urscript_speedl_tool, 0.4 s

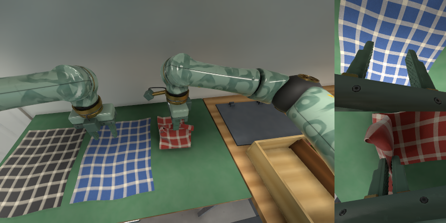R 30 382 299, 1 100 -7, -16 7 98, 8. L -212 382 258, -1 100 0, 99 1 16, 51. Base. Head -10 46. Camera 493, 0 72 69, 100 0 0

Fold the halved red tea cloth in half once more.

speedl(in_tool([-0.007, 0.075, 0.030, 0.13, 0.01, 0.01]), a=5) # right
rq_move(239) # right
speedl(in_tool([0.000, 0.000, 0.000, 0.00, 0.00, 0.00]), a=5) # left
rq_move(137) # left
set_base([0.000, 0.000, 0.000])
set_head([0.00, 0.00])
